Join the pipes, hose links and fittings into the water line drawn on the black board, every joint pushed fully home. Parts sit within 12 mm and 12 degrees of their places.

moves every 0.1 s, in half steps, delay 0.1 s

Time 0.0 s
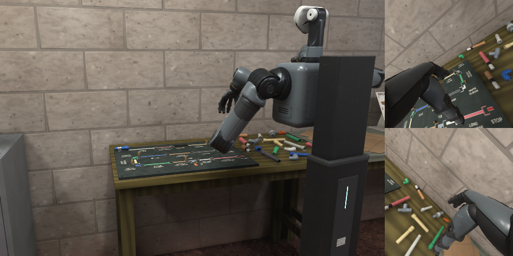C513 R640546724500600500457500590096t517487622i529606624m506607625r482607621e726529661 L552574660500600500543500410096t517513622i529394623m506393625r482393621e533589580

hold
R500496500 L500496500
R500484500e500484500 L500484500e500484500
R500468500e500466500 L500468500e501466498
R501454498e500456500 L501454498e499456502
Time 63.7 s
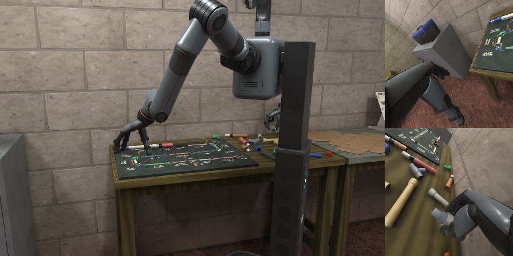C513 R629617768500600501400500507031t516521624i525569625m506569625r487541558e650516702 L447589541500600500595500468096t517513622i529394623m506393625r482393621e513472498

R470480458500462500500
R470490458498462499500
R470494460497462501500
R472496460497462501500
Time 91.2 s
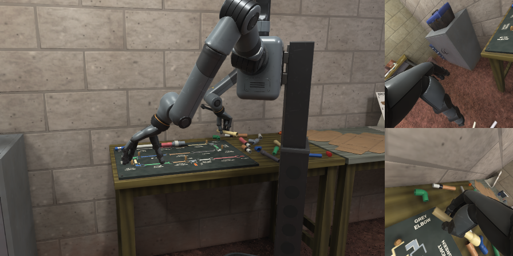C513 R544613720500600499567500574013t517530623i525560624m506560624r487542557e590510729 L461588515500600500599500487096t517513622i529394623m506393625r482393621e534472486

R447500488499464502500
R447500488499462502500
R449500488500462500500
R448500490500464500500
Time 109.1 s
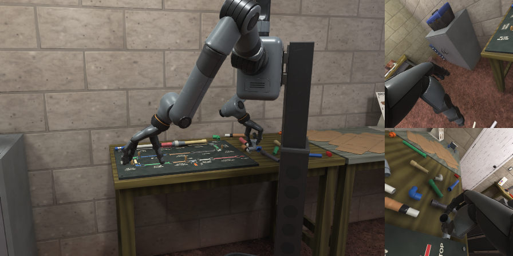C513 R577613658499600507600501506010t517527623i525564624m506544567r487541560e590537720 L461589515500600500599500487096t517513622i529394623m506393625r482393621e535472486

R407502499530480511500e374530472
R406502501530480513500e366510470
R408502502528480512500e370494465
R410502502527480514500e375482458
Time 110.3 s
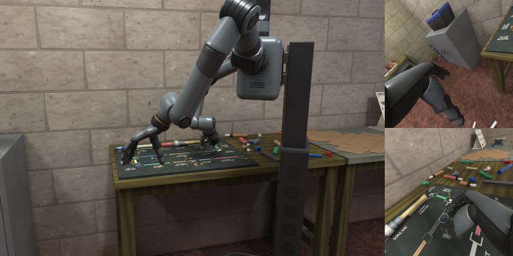C513 R515614661454570554584514553010t517527623i525564624m506544567r487541560e519528687 L461589515500600500599500487096t517513622i529394623m506393625r482393621e534472486

R416502504518482521500e469476432
R451500502511488512500
R485500501
hold
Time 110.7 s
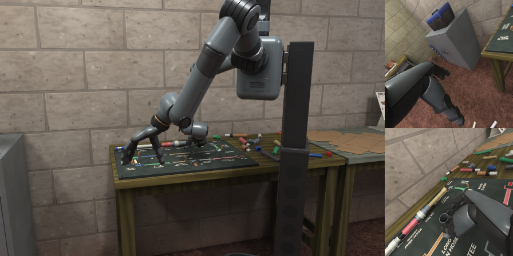C513 R498614661438555556574517565010t517527623i525564624m506544567r487541560e512523673 L461589515500600500599500487096t517513622i529394623m506393625r482393621e534472486

hold
hold
hold
R501500498
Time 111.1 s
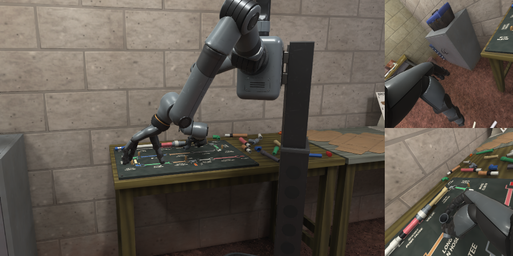C513 R498614662438555556574517565010t517527623i525564624m506544567r487541560e512523673 L461589515500600500599500487096t517513622i529394623m506393625r482393621e534472486

hold
R503500499
hold
hold
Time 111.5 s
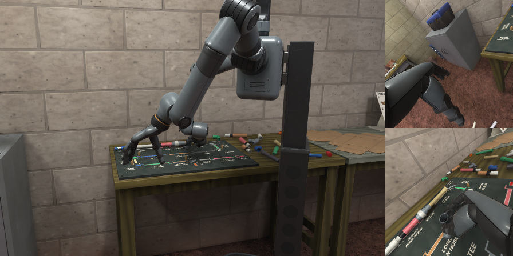C513 R498614661438555556574517565010t517527623i525564624m506544567r487541560e512523673 L461589515500600500599500487096t517513622i529394623m506393625r482393621e534472486

R500500500
R480504502504496506500
R447508505512488515500
R439516504513486517500
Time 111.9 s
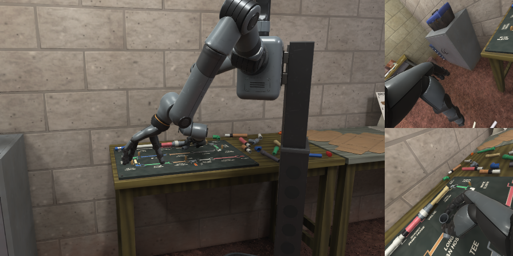C513 R494614661435552556572518568010t517527623i525564624m506544567r487541560e511523672 L461589515500600500599500487096t517513622i529394623m506393625r482393621e534472486

R457528502508490513500
R478528501504494506500
R491518501
R501510498499500502500
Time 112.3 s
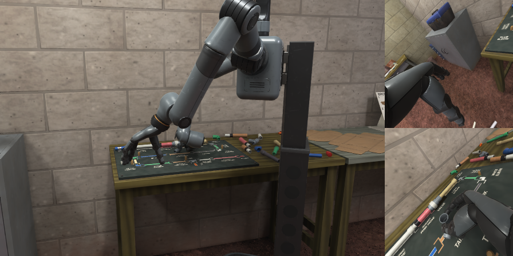C513 R486619662428543554566518573010t517527623i525564624m506544567r487541560e512528665 L461589515500600500599500487096t517513622i529394623m506393625r482393621e534472486

R511510493499500502500
R515510488
R514506490
R512502491494500494500
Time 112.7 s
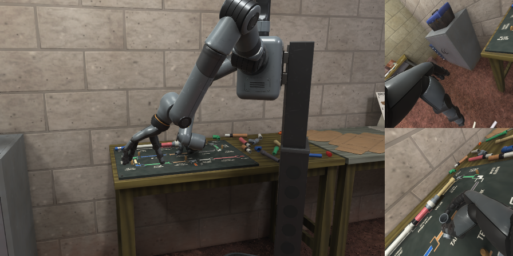C513 R488621660427542554565519573010t517527623i525564624m506544567r487541560e513530663 L461589515500600500599500487096t517513622i529394623m506393625r482393621e534472486

R511500493486500480500
R508500496480500472500
R508502496478500471500
R506502496476500470500
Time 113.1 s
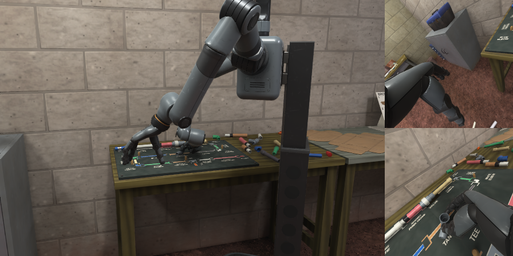C513 R490622658435559548568517571010t517527623i525564624m506544567r487541560e512527667 L461589515500600500599500487096t517513622i529394623m506393625r482393621e534472486

R506500496476500470500
R503502497478500471500
R501504498479500469500
R501504498477500469500
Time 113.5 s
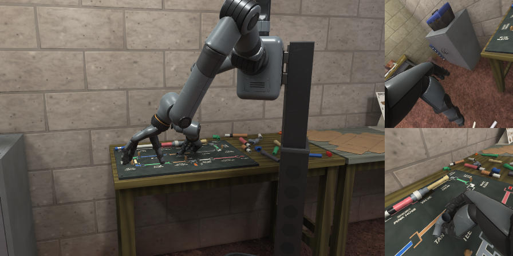C513 R492623657450579537572513569010t517528623i525564624m506544567r487541560e512522676 L461589515500600500599500487096t517513622i529394623m506393625r482393621e534472486

R501504498476500470500
R502504501478500471500
R502504501478500471500
R499506502478500471500
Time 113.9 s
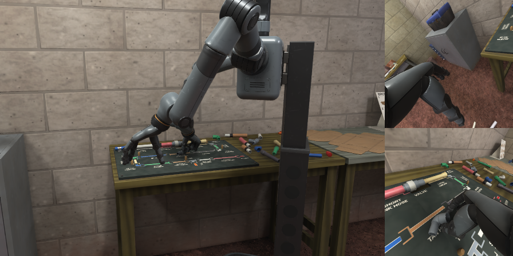C513 R493624656470593522574508567010t517528623i525564624m506544567r487541560e514521683 L461589515500600500599500487096t517513622i529394623m506393625r482393621e534472486

R499506502476500470500
R499504502477500469500
R499502502479500469500
R500502500483500477500
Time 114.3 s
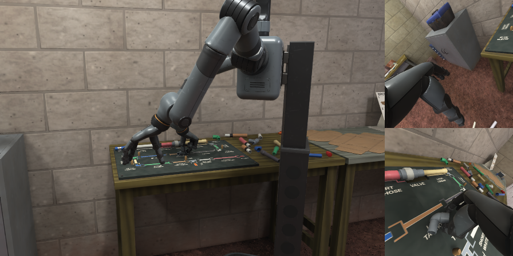C513 R494625656493600506575502566010t517528623i525564624m506544567r487541560e516522687 L461589515500600500599500487096t517513622i529394623m506393625r482393621e534472486

R500502500
L500500500
hold
hold
Rt500502500i500498500
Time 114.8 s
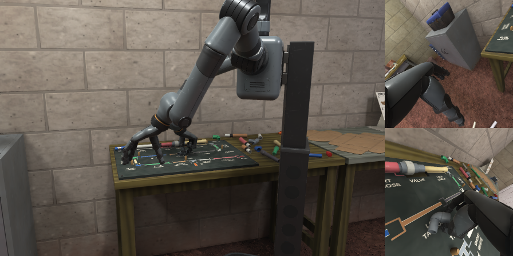C513 R494625656500600500575500566010t517528623i525564624m506544567r487541560e517523688 L461589515500600500599500487096t517513622i529394623m506393625r482393621e534472486

Rt499500500i500499500
Rt500499500i500501500
Rt500498500i500502500
Rt500498500i500503500
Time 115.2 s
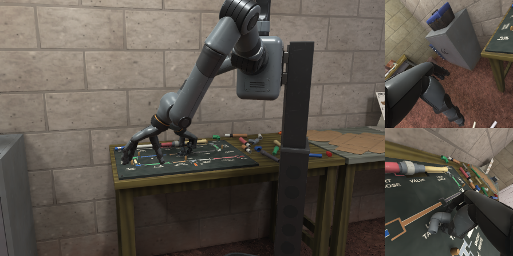C513 R494625656500600500575500566011t516527623i525564624m506544567r487541560e517523688 L461589515500600500599500487096t517513622i529394623m506393625r482393621e534472486

Rt500497500i500503500
Rt501491500i501509500m500500503r500499503
Rt500489500i501511500m500500505r500499505
Ri501509500m500500506
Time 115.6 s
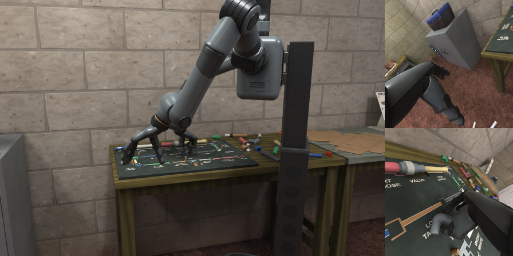C513 R494625656500600500575500566018t517523623i526569625m506544568r487541561e517523688 L461589515500600500599500487096t517513622i529394623m506393625r482393621e534472486

Rr500500503
Ri500502500m500500503r500500502
hold
Rr500500501
hold
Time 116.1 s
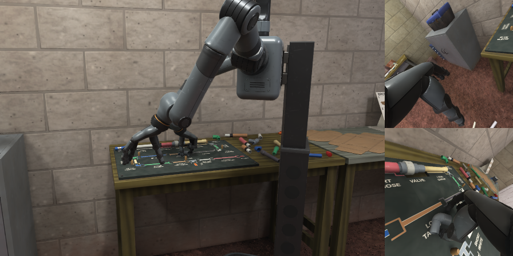C513 R494625656500600500575500566031t516514623i526579625m506544575r487540566e517523688 L461589515500600500599500487096t517513622i529394623m506393625r482393621e534472486

R500484500
R500456500
R500454500
R500476500
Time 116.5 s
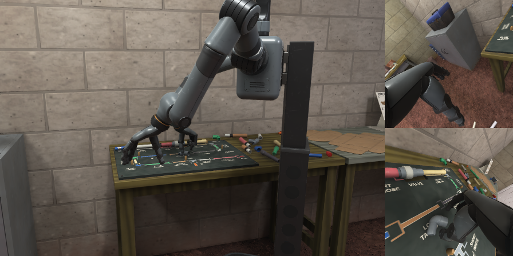C513 R494619656500600500575500566031t516514623i526579625m506544575r487540567e517520690 L461589515500600500599500487096t517513622i529394623m506393625r482393621e534472486

hold
hold
hold
hold
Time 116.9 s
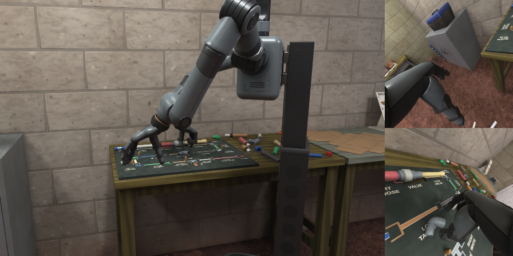C513 R494618656500600500575500566031t516514623i526579625m506544575r487540567e517518691 L461589515500600500599500487096t517513622i529394623m506393625r482393621e534472486

hold
R499500502
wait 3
Rt500499501i500502501m500500501
Rt500493502i501509502m500501512
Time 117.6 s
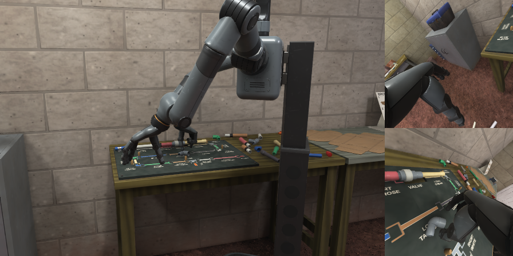C513 R494618656500600500575500566031t516514623i526579625m506544575r487540567e517519691 L461589515500600500599500487096t517513622i529394623m506393625r482393621e534472486

Rt500484501i501514501m500511531
Rt501479499i502521499m500539545
Rt501481497i502518497m500559535
Ri501511497m500544516
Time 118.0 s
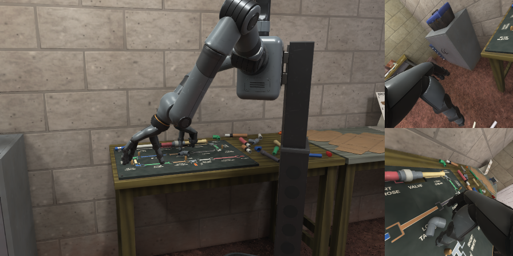C513 R494618656500600500575500566072t517495624i528600625m506567618r487540567e517519691 L461589515500600500599500487096t517513622i529394623m506393625r482393621e534472486

Rm500525501
Rm500511499
hold
R502492501500496500500t500505501i500497500m500491500
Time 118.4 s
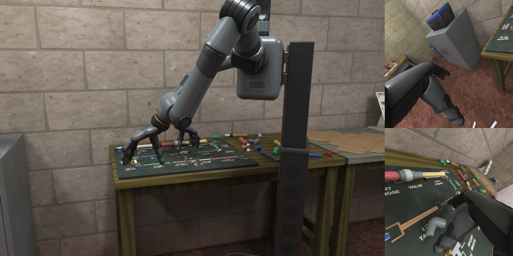C513 R494618656500600500575500566096t517487622i529602625m506605624r487540567e517519691 L461589515500600500599500487096t517513622i529394623m506393625r482393621e534472486

R502478501500490500500t500510502i499491500m500488500
R503476499500484500500t500512501i499490499m500488500
R503486499500480500500t500513500m500489500
R503494499500480500500t500511500i499493499m500489500
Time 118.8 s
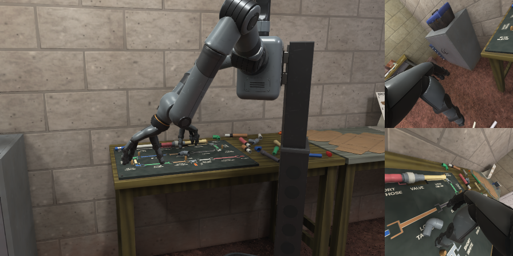C513 R494614656500600500569500573077t517499624i528591625m506593624r487540567e517516692 L461589515500600500599500487096t517513622i529394623m506393625r482393621e534472486

R501498498500484500500t500506500m500495500
R501500498500488500500t500506500i499494500m500496500
R500500500500494500500t500505500i500498500m500498500
Rt500513499i500495500m500494499r500500498
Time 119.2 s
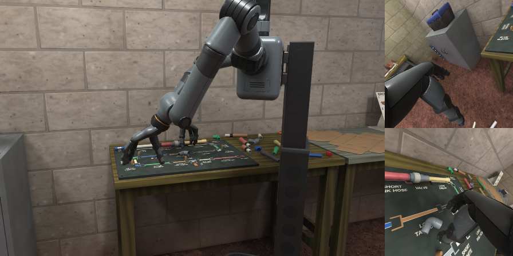C513 R494614655500600500560500580060t517508624i527584625m506585624r487540567e516514691 L461589515500600500599500487096t517513622i529394623m506393625r482393621e534472486

Rt500501500i500499500m500499500r500500501
Rr500500501
R500498500500498500500r500500501
hold
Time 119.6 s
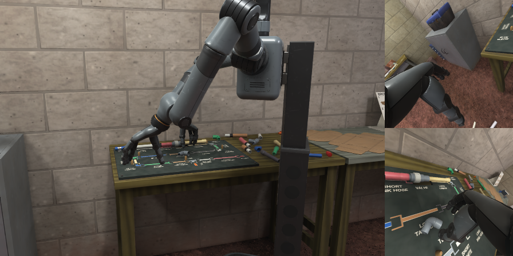C513 R494614655500600500560500580055t517512623i527583625m506583624r487540567e516514691 L461589515500600500599500487096t517513622i529394623m506393625r482393621e534472486

hold
hold
R495516502500494500500t500506500i500495500m500495500
R490530505500488500500
R490538505500490500500i500495500m500495500
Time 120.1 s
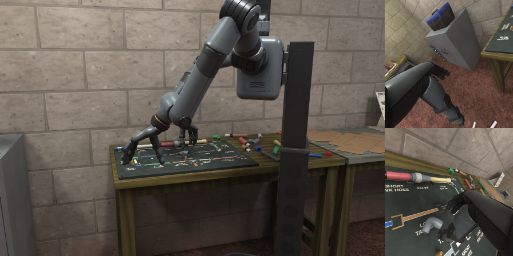C513 R494615656500600500558500582054t517511624i527582625m506582624r487540567e516514691 L461589515500600500599500487096t517513622i529394623m506393625r482393621e534472486

R492538504499492502500t500504500i500495500m500495500
R497534501t500504500i500495500m500495500
R500526500i500495500m500495500
R502516501t499504500i500495500m500495500
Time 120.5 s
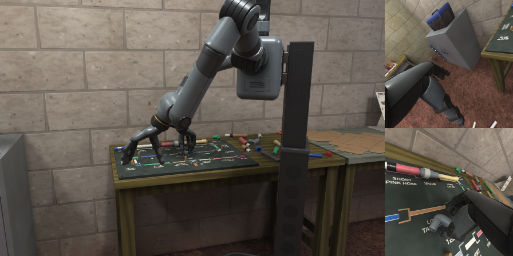C513 R492623656499600500552500585041t517518624i526575625m506575624r487540567e516519688 L461589515500600500599500487096t517513622i529394623m506393625r482393621e534472486

R500508500t499504500i500496500m500495500
Rt500504500i500496500m500495500
Rt500504500i500496500m500495500
Rt500504500i500496500m500495500
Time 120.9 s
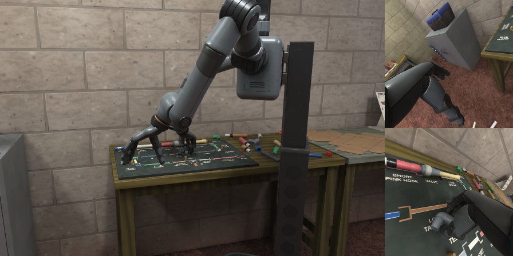C513 R492625656499600500552501585030t517522624i526570625m506568625r487540567e516520687 L461589515500600500599500487096t517513622i529394623m506393625r482393621e534472486

Rt500505500i500496500m500495500
Rt500505500i500495500m500495500
Rt500499500i500495500m500500499
Rt500502499i500499500m500498499
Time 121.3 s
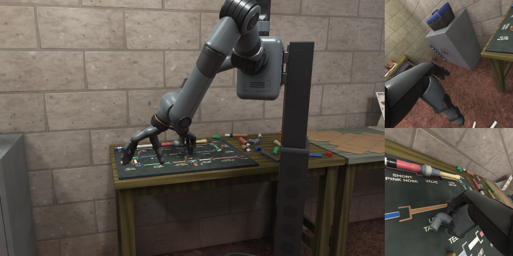C513 R492625656499600500552501585022t517526624i525565625m506564625r487540567e516520687 L461589515500600500599500487096t517513622i529394623m506393625r482393621e534472486

Rt501515496i500495498m500493497r500500498
Rt503527491i499490496m500488495r500500497
Rt504533487i499485494m500485493r500500497
Rt504532488r500500497
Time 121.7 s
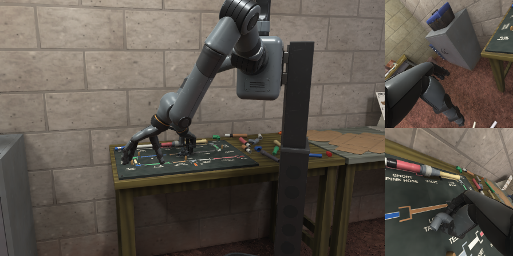C513 R492625656499600500553501585019t517527623i525563624m506563624r487540565e516520687 L461589515500600500599500487096t517513622i529394623m506393625r482393621e534472486

Rt503531488m500484493r500500497
R502496501i499486495r500500497
R504476506500502500500r500500497
R509456512500506500500
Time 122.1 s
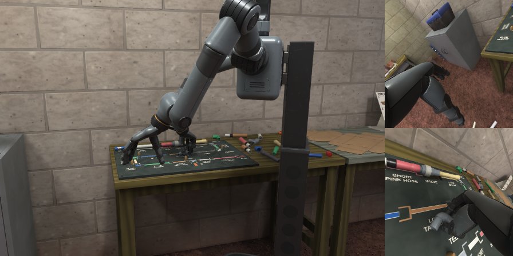C513 R492625656499600500552501585018t516528623i525563624m506563624r487540561e516520687 L461589515500600500599500487096t517513622i529394623m506393625r482393621e534472486

R525448530500514500500t504531488r500501497
R544452550501520498500
R556466562501526498500
R565484569500530500500r500501499
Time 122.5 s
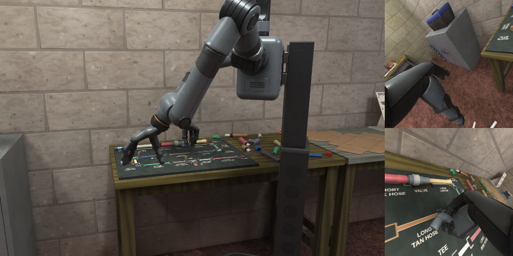C513 R497615663499600500560500580018t516528623i525563624m506563624r487541558e519512697 L461589515500600500599500487096t517513622i529394623m506393625r482393621e534472486

R568494573500532500500
R566498572501532498500
R564500571501532498500
R564502571501532498500
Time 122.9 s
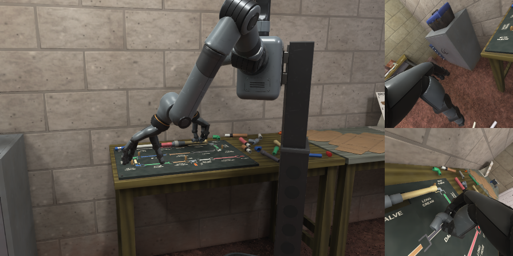C513 R512612679499600500577501563018t516528623i525563624m506563624r487542557e531508711 L461589516500600500599500487096t517513622i529394623m506393625r482393621e534472486

R566500572501532498500
R566500570500532500500
R561504566500530500500
R553512559499526497500
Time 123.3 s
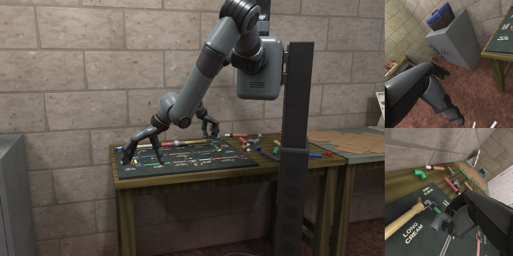C513 R526613694499600500591500542018t516528623i525563624m506563624r487542557e547504722 L461589515500600500599500487096t517513622i529394623m506393625r482393621e534472486

R535522540501516498500 L501500498
R519526519500508500500
R506520508500504500500
R503512503
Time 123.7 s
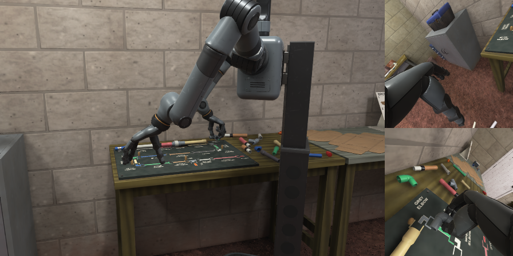C513 R534617704500600500596500529018t516528623i525563624m506563624r487542557e555504725 L461589515500600500599500487096t517513622i529394623m506393625r482393621e534472486

hold
R500500500
hold
R500500500 L499500502
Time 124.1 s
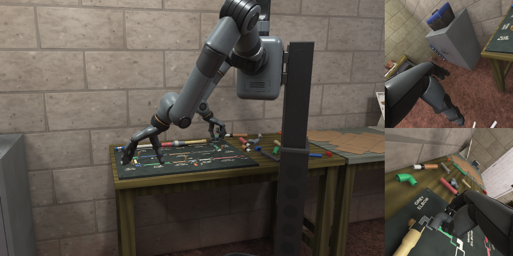C513 R535619704500600500596500529018t516528623i525563624m506563624r487542557e555504725 L461589515500600500599500487096t517513622i529394623m506393625r482393621e534472486

hold
hold
R488516521499492508500
R480532538497486516500
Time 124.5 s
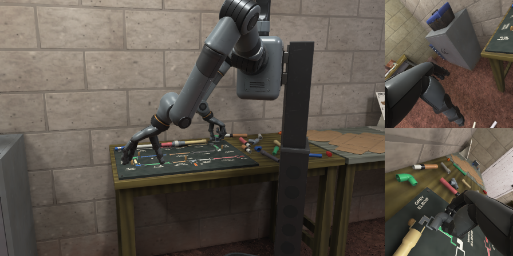C513 R535619704500600500596500529018t516528623i525563624m506563624r487542557e555505725 L461589515500600500599500487096t517513622i529394623m506393625r482393621e534472486

R485532531498490512500
R492524516
R496516505
R498508499
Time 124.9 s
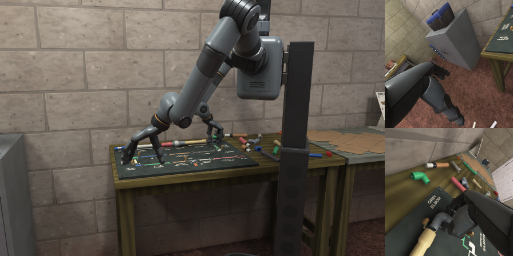C513 R531625710493600498593507535018t516528623i525563624m506563624r487542557e555507725 L461589516500600500599500487096t517513622i529394623m506393625r482393621e534472486

hold
hold
R500504500
L500500500
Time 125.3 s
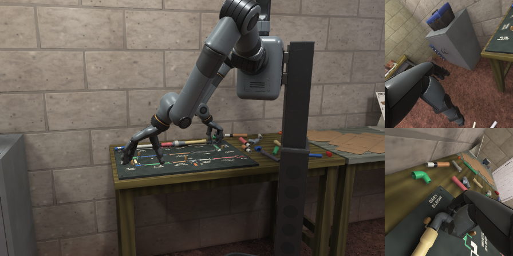C513 R531626710492600499593507535018t516528623i525563624m506563624r487542557e555507725 L461589515500600500599500487096t517513622i529394623m506393625r482393621e534472486

hold
hold
R500498500497500509500
R498492499494498517500
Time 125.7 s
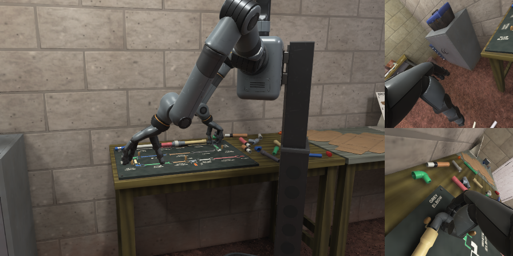C513 R531626710492600498593508535018t516528623i525563624m506563624r487542557e555507725 L461589515500600500599500487096t517513622i529394623m506393625r482393621e534472486

R496494499
R492498497499500504500
R485500495
R481498493
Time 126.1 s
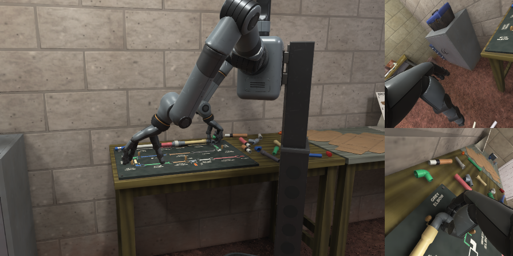C513 R529625710484599496592516536018t516528623i525563624m506563624r487542557e558505726 L461589515500600500599500487096t517513622i529394623m506393625r482393621e534472486

R487498495 L500500500
hold
hold
R502500501t505531488m500485494r500501499
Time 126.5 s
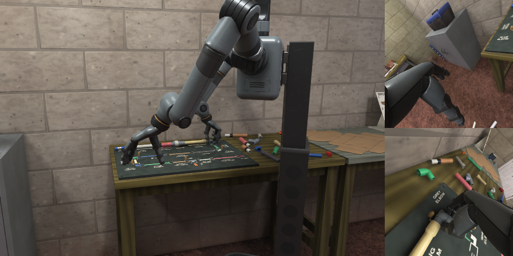C513 R527625709484599496592516536018t516528623i525563624m506563624r487542557e557506726 L461589515500600500599500487096t517513622i529394623m506393625r482393621e534472486

R500500500
R492500497502500501500
R486500497504498501500
R481500500502488501500
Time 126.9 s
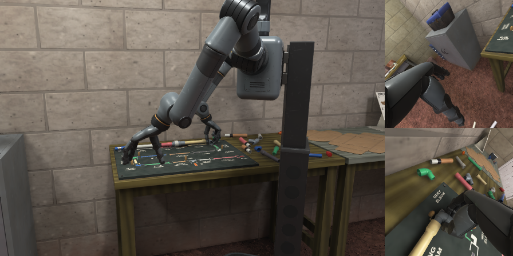C513 R526625709484599497592516536018t517528623i525563624m506563624r486543556e556506726 L461589515500600500599500487096t517513622i529394623m506393625r482393621e534472486

R477502500500476500500
R466502499499476502500e474498491
R459500496501482503500t503528489i499482494m500483492e474498491
R461500497
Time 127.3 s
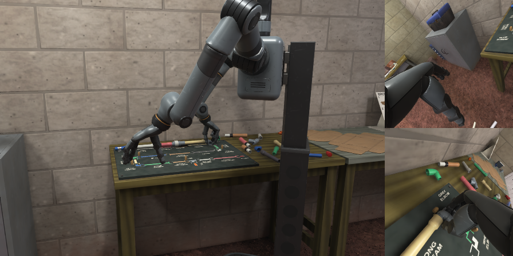C513 R524625709486599495586515548018t518533623i525568625m506566626r486543556e553506724 L462588516500600500599500487096t517513622i529394623m506393625r482393621e534472486

R465500498499494504500i498481494 L494502500
hold
R466500499 L494504498
hold
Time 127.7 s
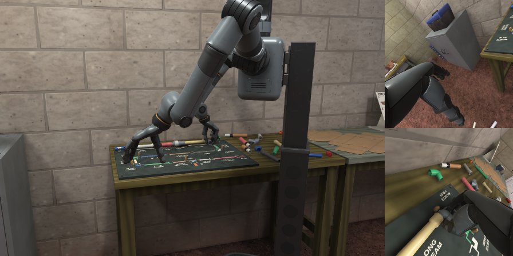C513 R523625709488599495585513551018t519535622i526570625m506568626r486543556e552506724 L462588516500600500599500487096t517513622i529394623m506393625r482393621e534472486

hold
R481500500500508506500
R496498501498518506500 L493504502
R508498503496522505500 L493504502
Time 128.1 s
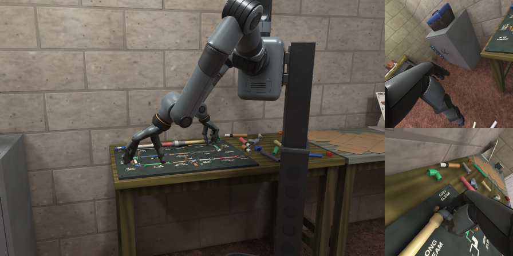C513 R523625708487599496587514547018t519534622i526569625m506568626r486543556e552506724 L462588515500600500599500487096t517513622i529394623m506393625r482393621e535472486

R518498502499522504500t502525489m500480492 L495502502
R516498502499514502500t503528488i499484495m500482493
R513498500 L501498503
R513498500i499488497m500485494 L499498502
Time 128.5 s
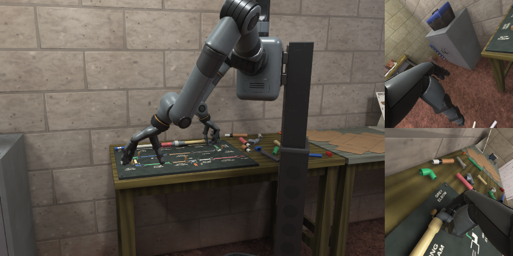C513 R525625709484599496592516536018t516529623i525564624m506564625r486543556e555506725 L461589515500600500599500487096t517513622i529394623m506393625r482393621e535472486

L499500502
hold
hold
R506500500t504524492i499491497m500489496
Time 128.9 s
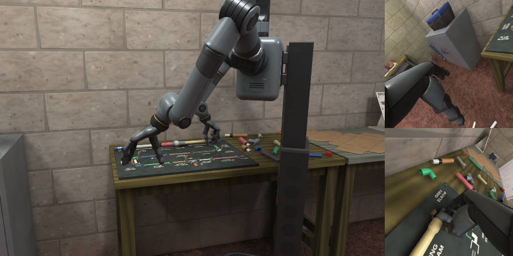C513 R525625709484599496592516536018t516529623i525563625m506563625r486543556e555505725 L460589516500600500599500487096t517513622i529394623m506393625r482393621e535473486

R503500499t501509498i500497499m500496499
R501500498t500499500i500501500m500501500 L503498499
Ri500502500m500501500 L503498497
R501500498t500499500i500502500m500502500
